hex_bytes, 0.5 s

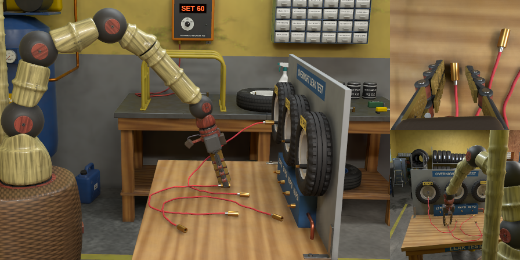R 112 625 1800, 31 95 2, 5 0 -100, 38. Camera 657, 0 24 97, 100 -1 0

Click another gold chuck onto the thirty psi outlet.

7E580183B7FA7F1800FFF
